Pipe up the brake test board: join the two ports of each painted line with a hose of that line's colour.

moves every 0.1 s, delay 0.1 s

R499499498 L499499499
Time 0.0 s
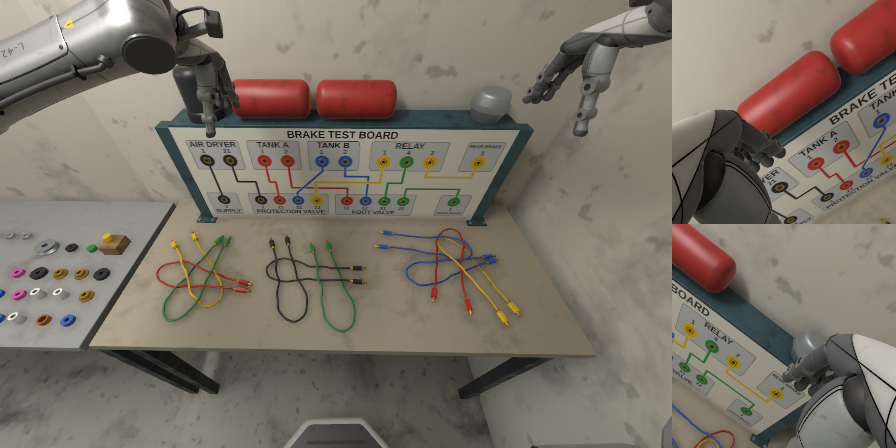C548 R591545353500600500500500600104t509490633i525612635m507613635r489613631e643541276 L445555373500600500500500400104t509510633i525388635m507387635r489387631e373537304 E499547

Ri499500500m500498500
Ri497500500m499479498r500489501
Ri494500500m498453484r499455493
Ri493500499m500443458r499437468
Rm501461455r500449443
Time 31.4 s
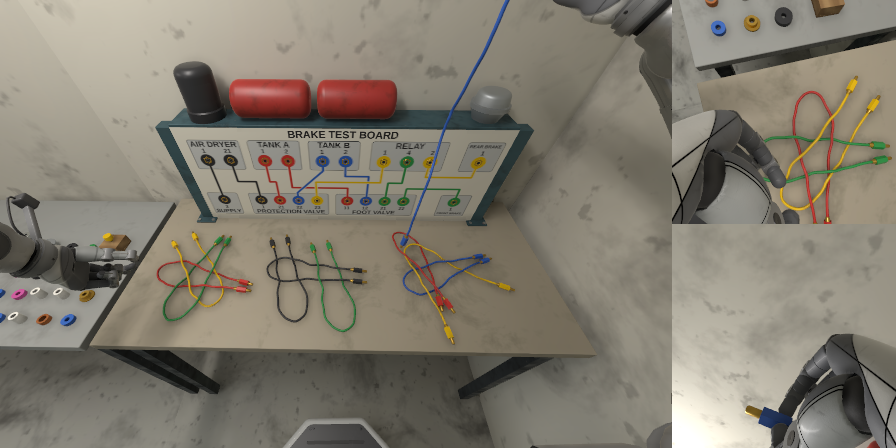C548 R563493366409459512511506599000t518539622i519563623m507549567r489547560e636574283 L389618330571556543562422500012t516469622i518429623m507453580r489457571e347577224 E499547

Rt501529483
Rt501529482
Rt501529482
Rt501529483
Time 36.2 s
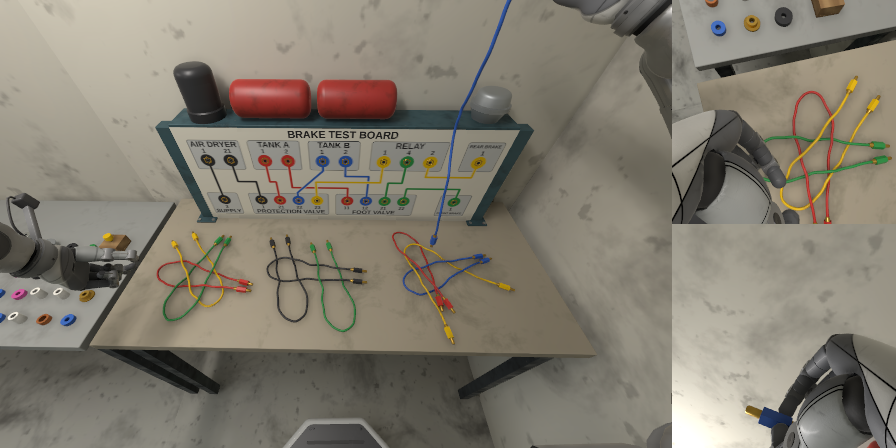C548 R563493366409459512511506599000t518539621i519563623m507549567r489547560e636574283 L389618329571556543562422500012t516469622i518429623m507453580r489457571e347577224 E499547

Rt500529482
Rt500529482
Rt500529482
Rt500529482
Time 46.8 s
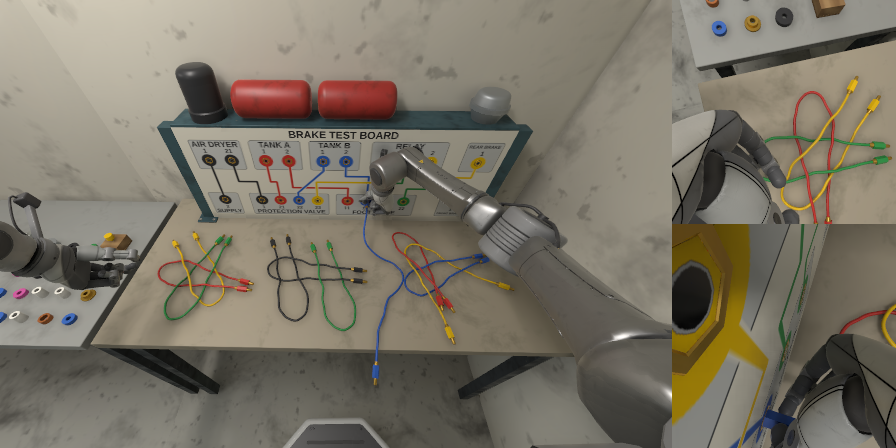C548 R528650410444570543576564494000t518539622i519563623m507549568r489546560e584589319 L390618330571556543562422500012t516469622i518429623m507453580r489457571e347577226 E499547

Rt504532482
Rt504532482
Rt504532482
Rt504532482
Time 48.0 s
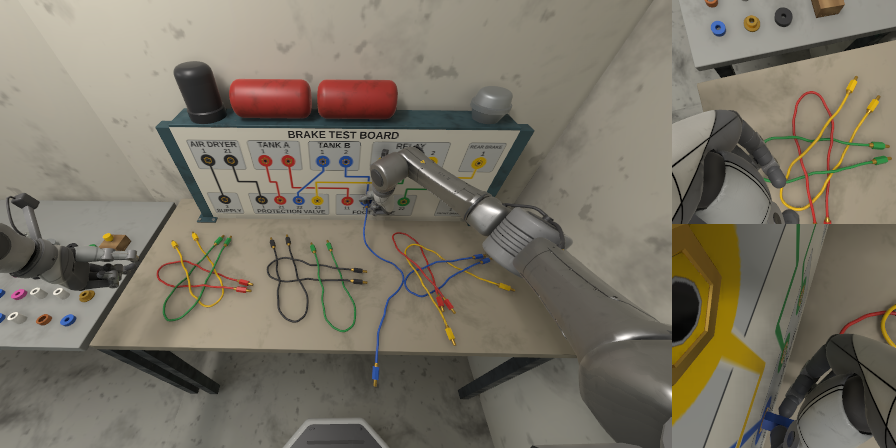C548 R528650409444570544576565494003t518537622i519564623m507549568r489546560e585589317 L390618329571556543562422500012t516469622i518429623m507453580r489457571e347577224 E499547

Rt499496500i499505500
hold
Rm500499504r500499503
Rm500498507r500498506
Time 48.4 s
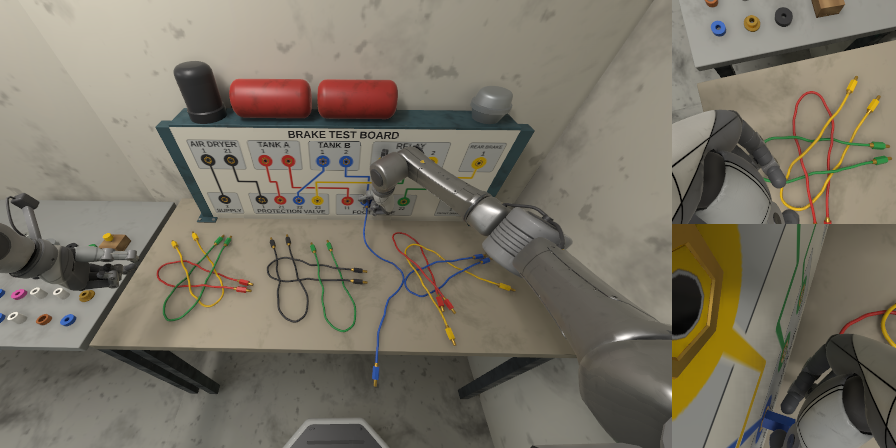C548 R528650408444570544576565495009t517534622i518569623m507549568r489546560e585589317 L390618329571556543562422500012t516469622i518429623m507453580r489457571e347577224 E499547

Rt500499500m500498508r500497507
Rm500500507r500499506
Rm500501505r500500505
Rm500500502r500500503
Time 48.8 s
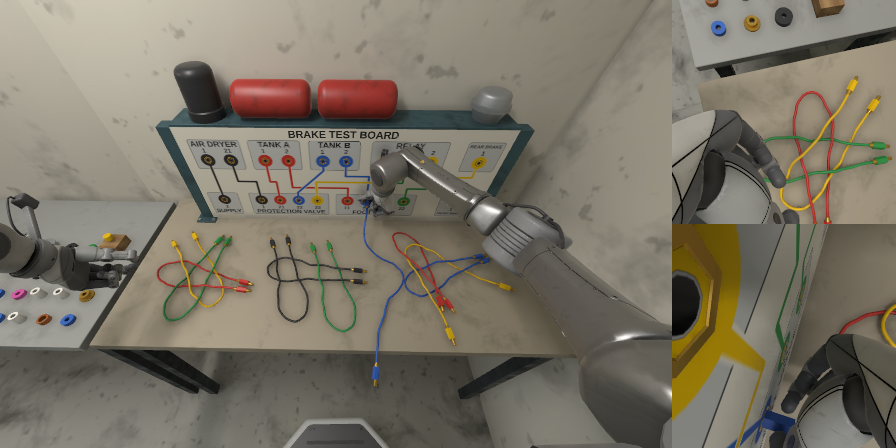C548 R528650408444570544576565495009t517533622i518570623m507547578r489544569e585589317 L390618329571556543562422500012t516469622i518429623m507453580r489457571e347577224 E499547

Rm500500502
hold
hold
R501499498
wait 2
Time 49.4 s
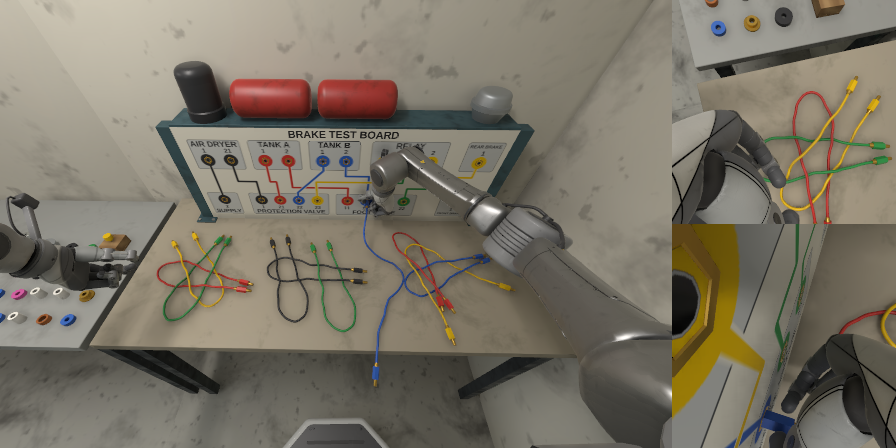C548 R528650408444570544576565495009t517533622i518570623m507547580r489543571e585589317 L390618329571556543562422500012t516469622i518429623m507453580r489457571e347577224 E499547

hold
R507491492t500498500i500501500e507502497
R513484484
R512482474500496499500
R506486467499491497500
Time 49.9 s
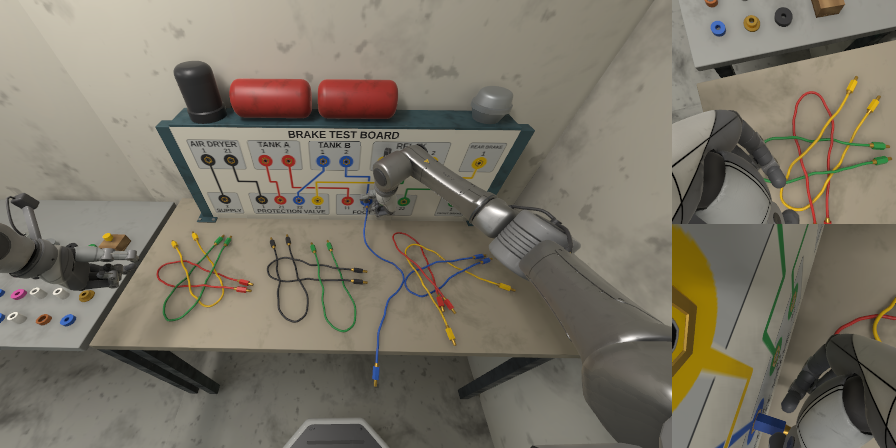C548 R530647405444570544576564494011t517532622i518570624m507547580r489543571e590590315 L390618329571556543562421500012t516469622i518429623m507453580r489457571e347577224 E499547

R501490469499485496500
R500493474498482495500
R500495477499480494500
R500495477499480494500 L501499499
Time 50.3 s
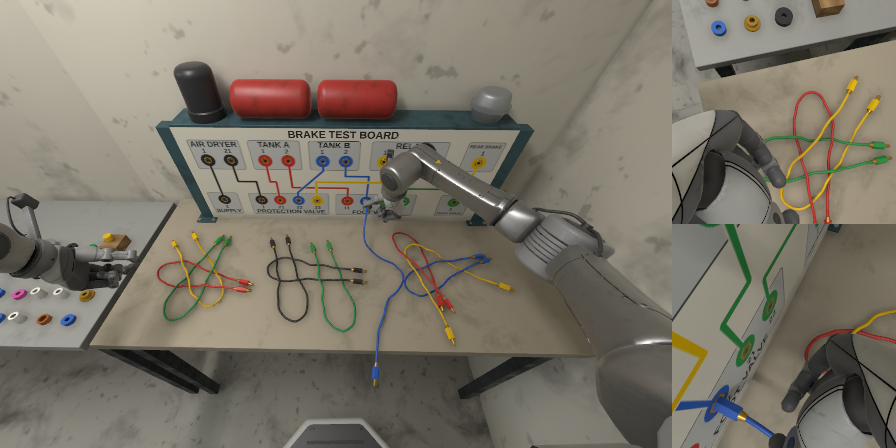C548 R531643394441574533579560508011t517531622i518571624m507547580r489543571e599588312 L389618329571556543562422500012t516469622i518429623m507453580r489457571e347577224 E499547

R501496476499480494500
R501495475500480494500
R500496474501480495500
R500497474501480495500e511498494
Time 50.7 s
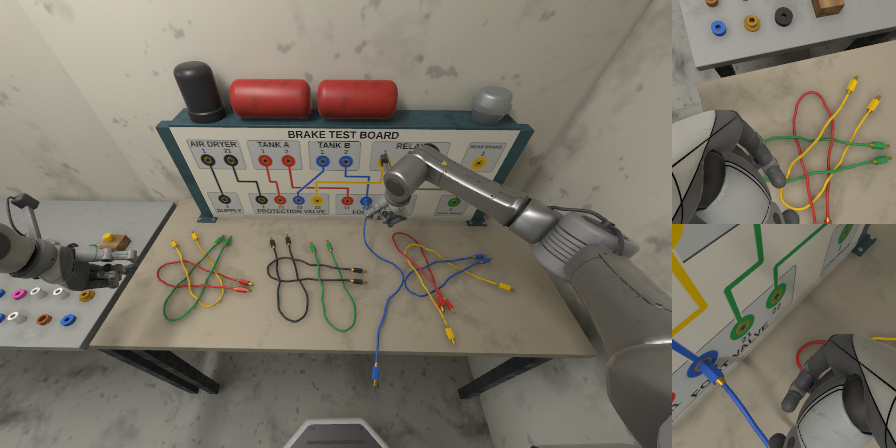C548 R530641382441580514579552533011t517531622i518571624m507547580r489543571e606585309 L389618329571556543562422500012t516469622i518429623m507453580r489457571e347577224 E499547

R500498474501480494500
R500497473502481494500
R500498473502481495500
R500498472502480495500
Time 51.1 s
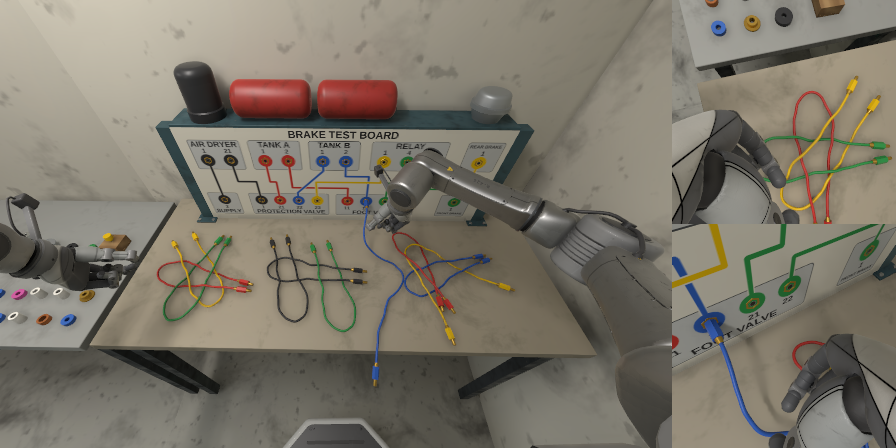C548 R530641372446584502572545553011t517531622i518571624m507547580r489543571e610584307 L389618329571556543562422500012t516469622i518429623m507453580r489457571e347577224 E499547

R500499472503480495500
R499499472503480496500
R500500472504481496500
R500500471504481496500
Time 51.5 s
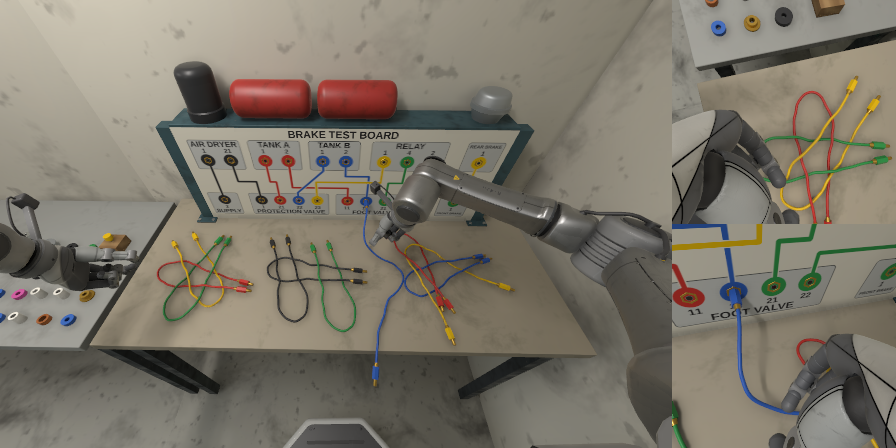C548 R530641361453588491557538573011t517531622i518571624m507547580r489543571e615581304 L389618329571556543562421500012t516469622i518429623m507453580r489457571e347577224 E499547

R500501471504481497500
R499501470504480497500
R499502471505480497500
R500502471505480497500
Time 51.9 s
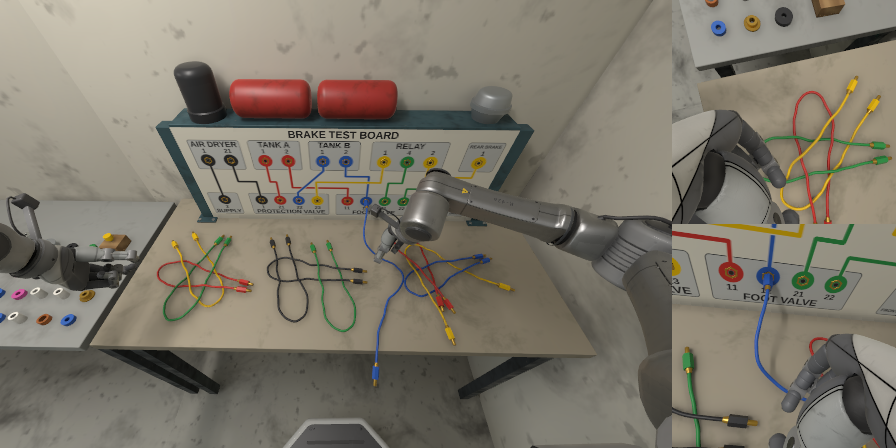C548 R529641347463591484533529590011t517531622i518571624m507547580r489543571e622578300 L389618329571556543562421500012t516469622i518429623m507453580r489457571e347577224 E499547

R500502471505481498500
R500502472505481499500
R500504472505480499500
R500504472505480499500
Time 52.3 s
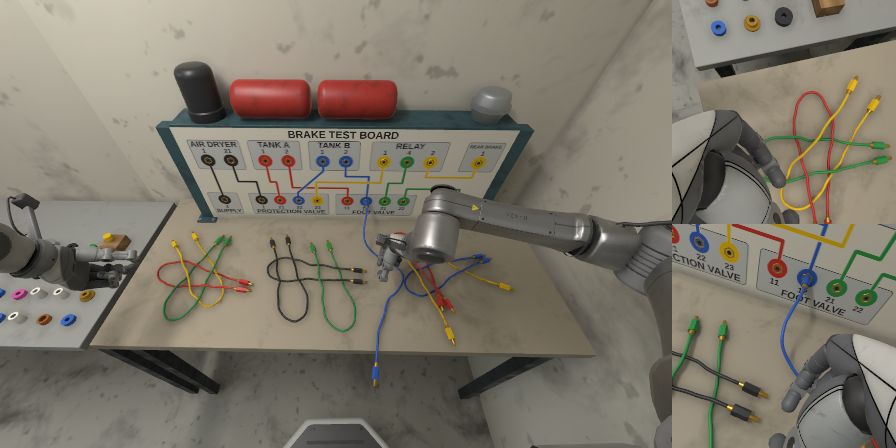C548 R529643336470594482508521597011t517531622i518571624m507547580r489543571e626577296 L389618329571556543562421500012t516469622i518429623m507453580r489457571e347577224 E499547

R500504472506481500500
R500504473506481500500
R500505473505481501500
R500506474505480501500
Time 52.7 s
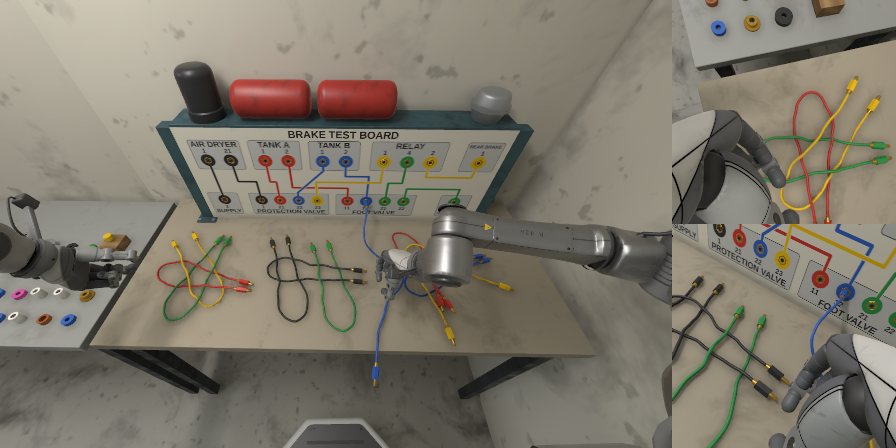C548 R528645325477596483480513597011t517531622i518571624m507547580r489543571e631576292 L389618329571556543562422500012t516469622i518429623m507453580r489457571e347577224 E499547

R500506474505480502500
R501506476506481502500
R501507476506481502500
R501508477505481503500
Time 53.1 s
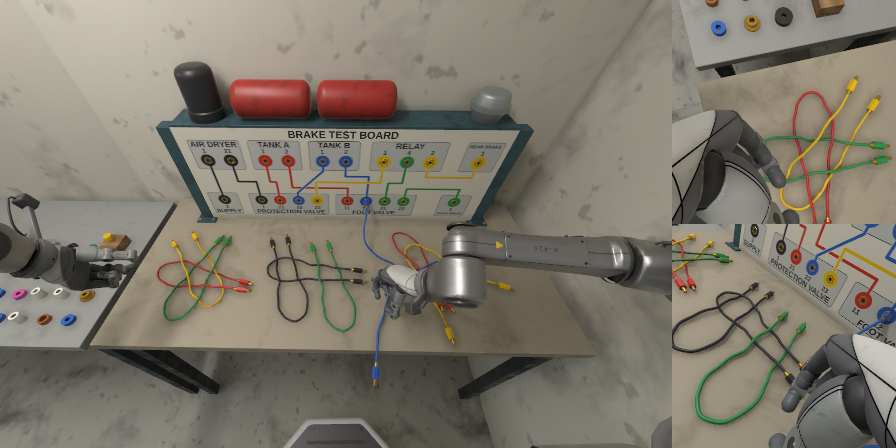C548 R528648315480597485454504589011t517531622i518571624m507547580r489543571e634574287 L389618330571556543562422500012t516469622i518429623m507453580r489457571e347577224 E499547

R500508478505481503500
R501508479505481503500
R501508480504480504500
R501509481504480504500
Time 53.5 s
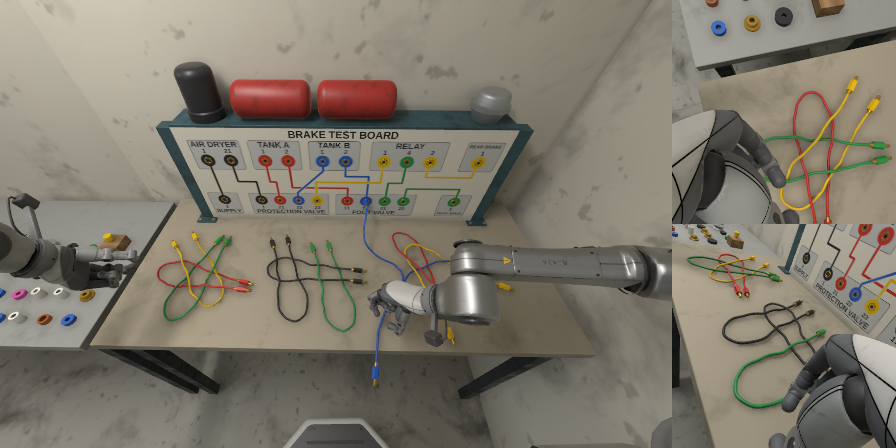C548 R528651307480597486434497575011t517531622i518571624m507547580r489543571e636572286 L389618330571556543562422500012t516469622i518429623m507453580r489457571e347577225 E499547

R500510483504480504500
R500510484503480505500
R500510486503481505500
R501510487503481505500
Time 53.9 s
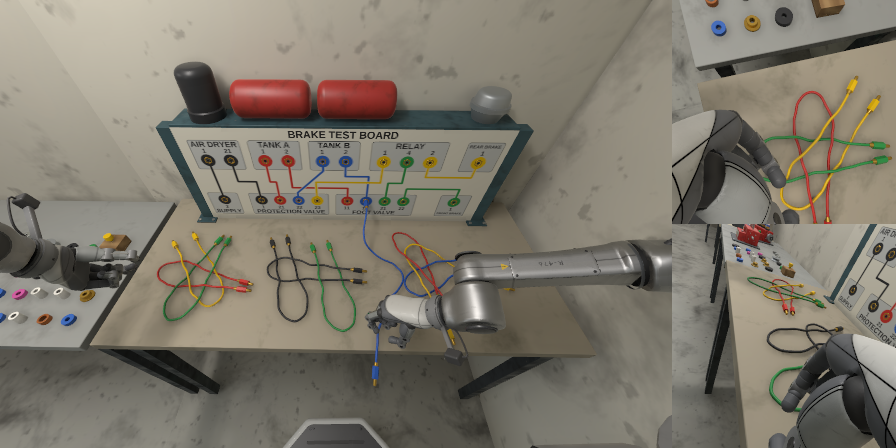C548 R528655299478597486414487549011t517531622i518571624m507547580r489543571e633564293 L389618330571556543562422500012t516469622i518429623m507453580r489457571e347577225 E499547

R501511488502481505500
R501512490502481505500
R501512491501480505500e457480540
R501513492501481505500e460487534
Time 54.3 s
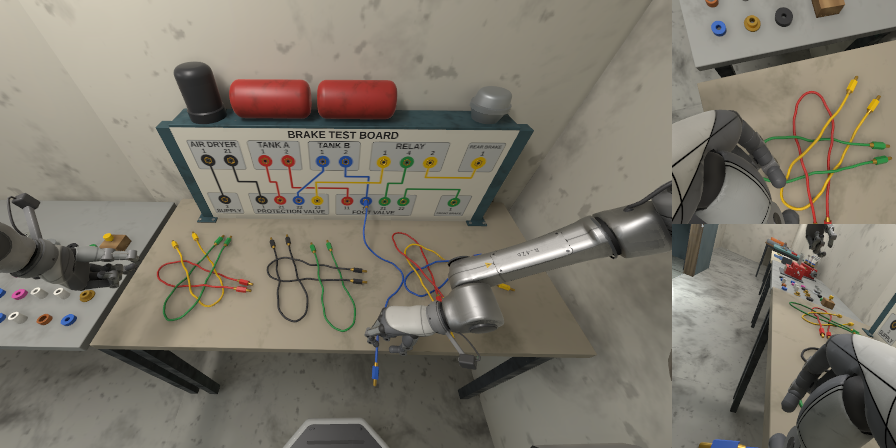C548 R528660295475595484405479524011t517531622i518571624m507547580r489543571e619554309 L389618330571556543562422500012t516469622i518429623m507453580r489457571e347577224 E499547

R501515494500486503500e470498523
R501517495500493501500e481509512
R501511496500497500500
R501504498500499500500
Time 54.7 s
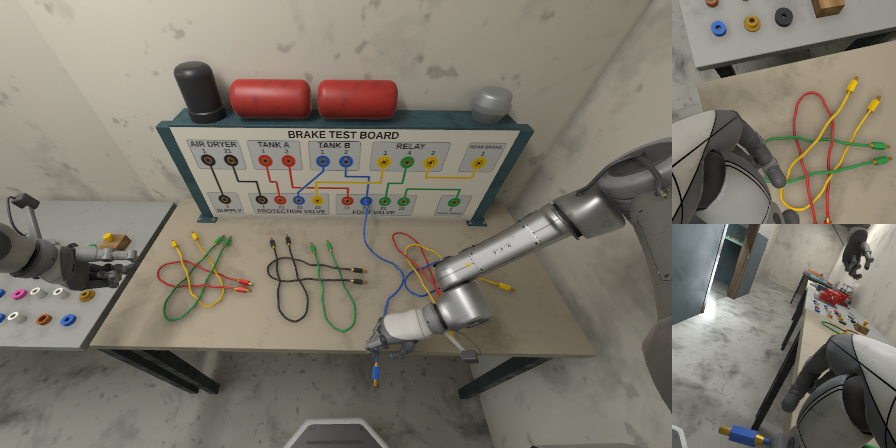C548 R528667292474594480404475508011t517531622i518571624m507547580r489543571e611556314 L390618329571556543562422500012t516469622i518429623m507453580r489457571e347577224 E499547

hold
hold
hold
hold
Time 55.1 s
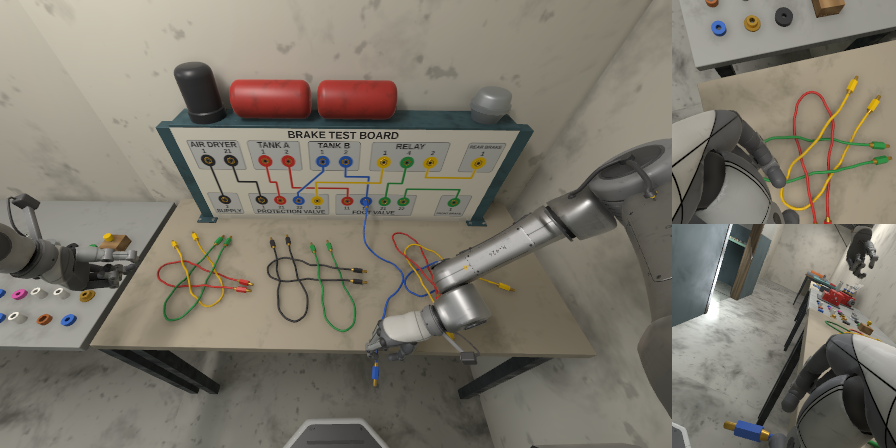C548 R528667292474594480404475507011t517531622i518571624m507547580r489543571e611556315 L389618329571556543562422500012t516469622i518429623m507453580r489457571e347577224 E499547

R497507494503500500500
R494515490505500499500
R494519490504500499500
R495517494502500500500
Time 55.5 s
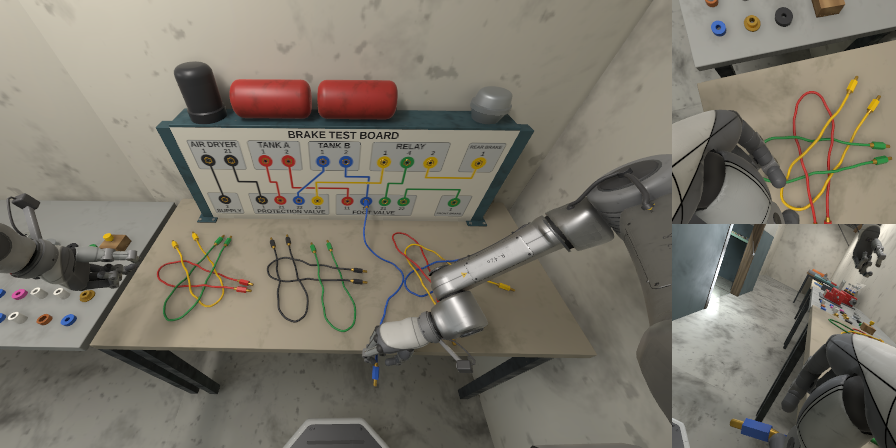C548 R526671290475595483403475506011t517531622i518571624m507547580r489543571e613561313 L389618329571556543562422500012t516469622i518429623m507453580r489457571e347577224 E499547

R496516496
R497513497
R499507498
R500502499
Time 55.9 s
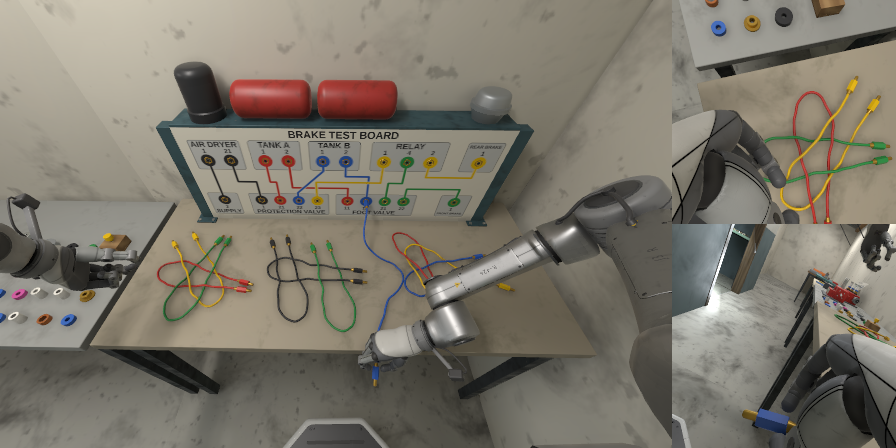C548 R524678289475595484403475506011t517531622i518571624m507547580r489543571e612569312 L389618329571556543562422500012t516469622i518429623m507453580r489457571e347577224 E499547

hold
hold
R500501499
R499502499
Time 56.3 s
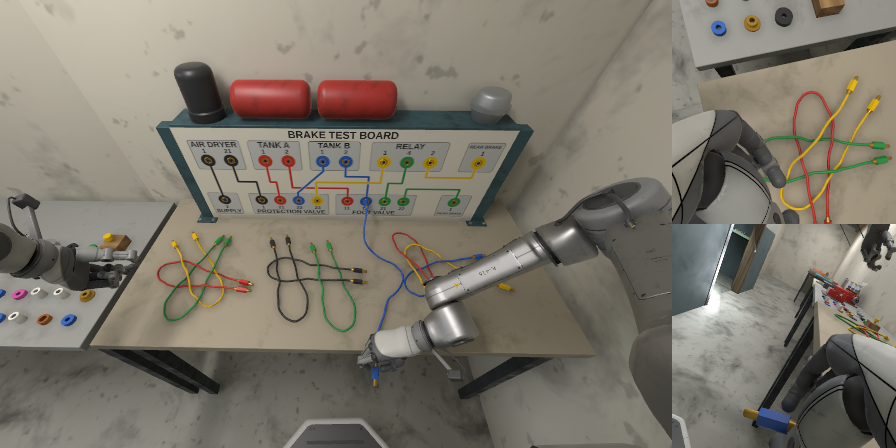C548 R524678289475595484403475506011t517531622i518571624m507547580r489543571e612569312 L389618329571556543562422500012t516469622i518429623m507453580r489457571e347577224 E499547

hold
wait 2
Rt500502500i500497500
Rt500504500i500495500
hold
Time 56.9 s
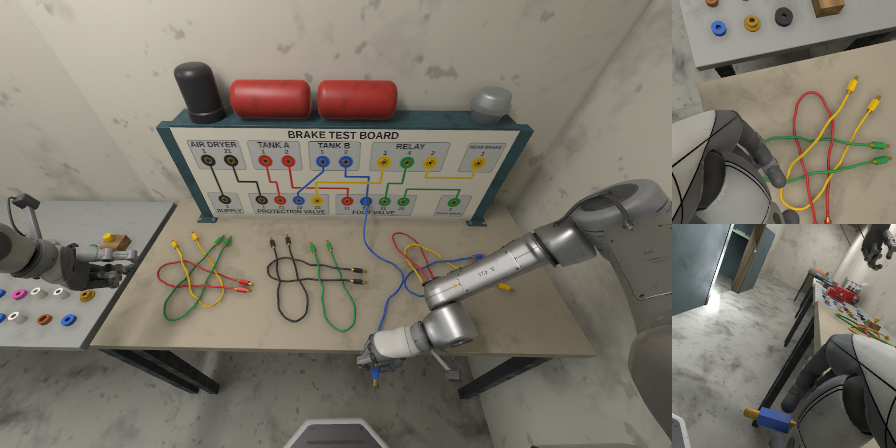C548 R523678289475595484403475506008t517533622i518568624m507547580r489543571e612570312 L389618329571556543562422500012t516469622i518429623m507453580r489457571e347577224 E499547

R501500499t501504500i501495500
Rt501504500i501495500
Rt500501501i500498500
Rt500506498i501493496m500500499r500500499
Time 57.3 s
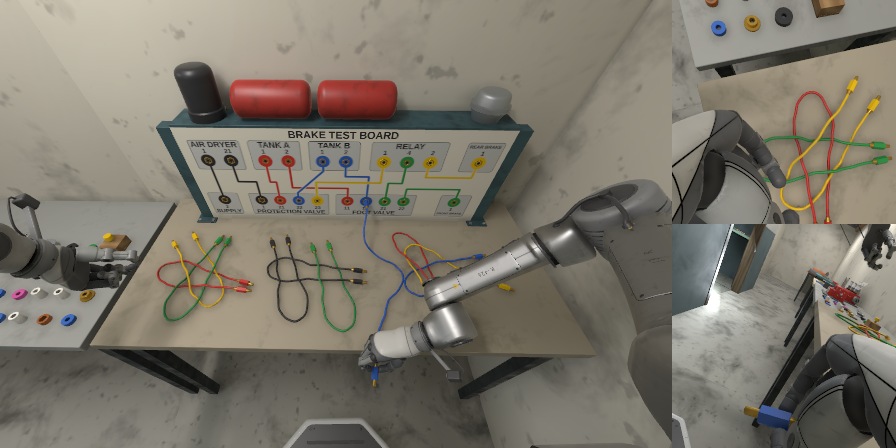C548 R524678289475595484403475506004t517536622i519565624m507547580r489543571e612570312 L389618329571556543562422500012t516469622i518429623m507453580r489457571e347577224 E499547

Rt501514495i502486492m500500497r500500497
Rt502520491i504481489m500500496
Rt501518493i503483491m500500497r500500497
R501497499t501515494i503487494m500500497r500500497
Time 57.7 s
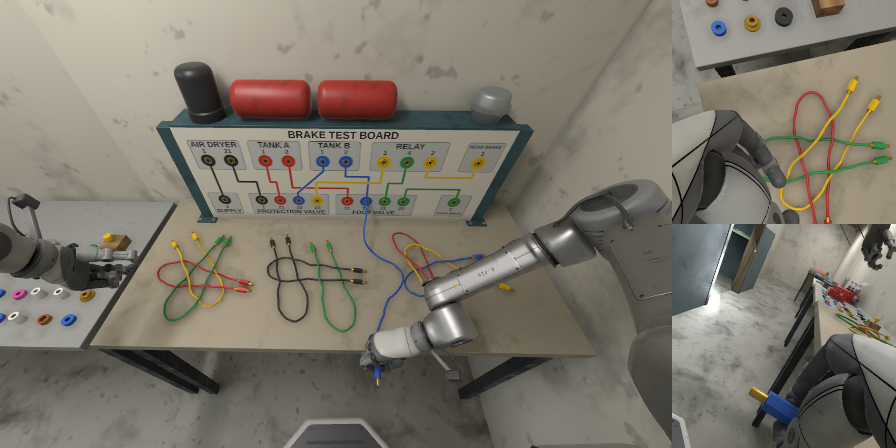C548 R523678289475595484403475506000t519544619i520555619m507547575r489543568e612570312 L389618329571556543562422500012t516469622i518429623m507453580r489457571e347577224 E499547

R501494499t501514495i502488494m500500497r500500497
R501489499t501515494i502487493m500500497r500501497
R501483499t501516494m500500497r500501497
R501479499t500511496i501490496m500500497r500501497
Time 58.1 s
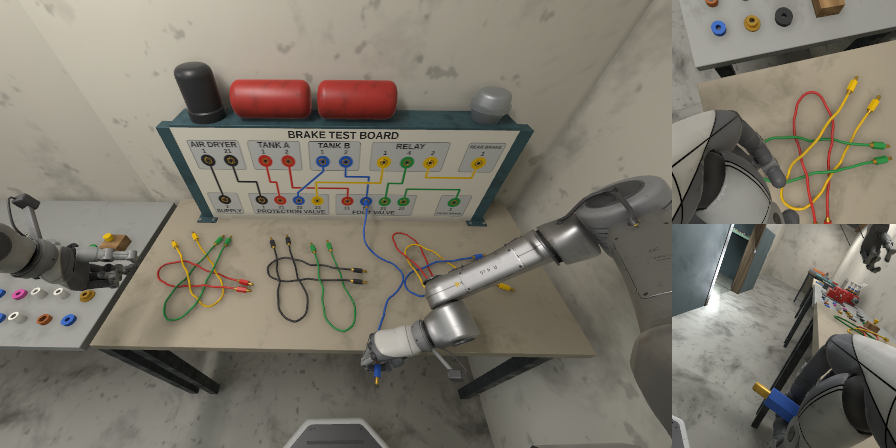C548 R524675289475595484403475506000t519545620i521555620m507547572r489544564e612568312 L389618329571556543562422500012t516469622i518429623m507453580r489457571e347577224 E499547

R501477499t499498502i498502503m499500509r500499508
R500481499t500501502i497500503
R500489499t500502501i497498501
R501497499t500503499i500497499
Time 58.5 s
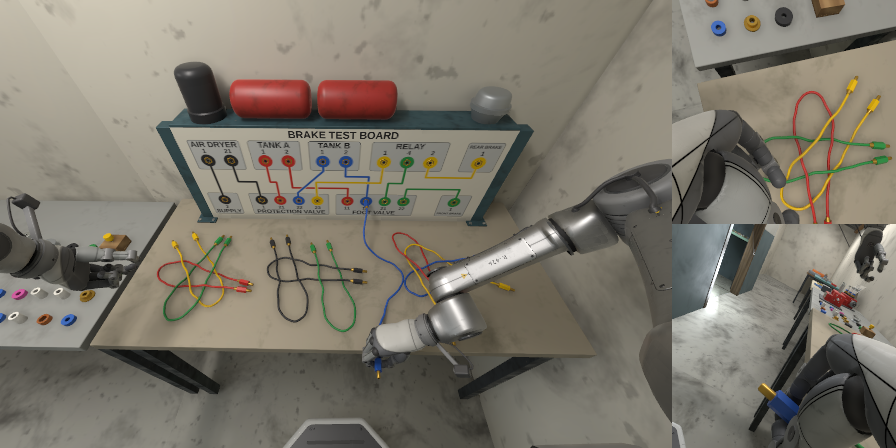C548 R523667289475595485403475506000t518543623i520557625m506547579r489543571e614561312 L389618329571556543562422500012t516469622i518429623m507453580r489457571e347577224 E499547

Rt501509496i502491495m500500498r500501497
Rt501513494i502488493m500500497r500500497
Rt502516493i503485491m500500497r500500497
Rt502516493m500500497r500500497
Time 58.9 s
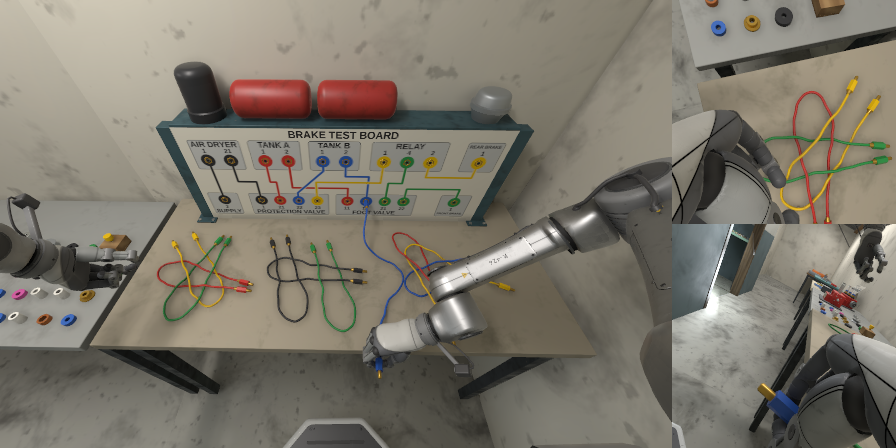C548 R524667289475595484403475506000t519544622i521555624m506547577r489544569e614561312 L389618329571556543562422500012t516469622i518429623m507453580r489457571e347577224 E499547

R500500499t501510496i501491495m501500497r500500497
Rt501510496m500500497r500500497
Rt501510496m500500497r500501497
R501500499t501510496m500500497r500501497
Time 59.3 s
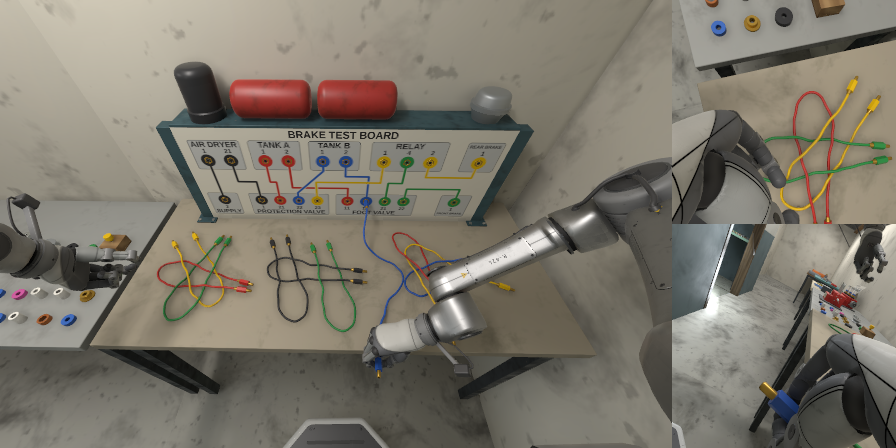C548 R523667289475595484403475506000t519544622i521555624m507547573r489544565e614561312 L389618329571556543562422500012t516469622i518429623m507453580r489457571e347577224 E499547

Rt501510496m500500497r500501497
R501498499t501510496m500500497
R501490500500502500500t501510496m500501498r500501498
R502482502498504499500t501510496m500501498
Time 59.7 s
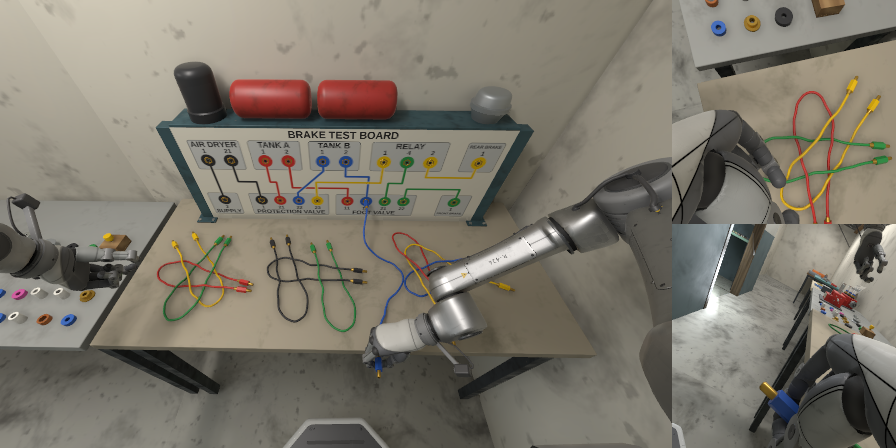C548 R523666289475595484403475507000t519544622i521555624m507547569r489545561e615560311 L389618329571556543562422500012t516469622i518429623m507453580r489457571e347577224 E499547

R504476507495508498500t501510496m500501499r500501499
R505474512493513498500t501511495i500490494
R507476518491516497500t501511495
R509479521491516498500t502514494i503488493
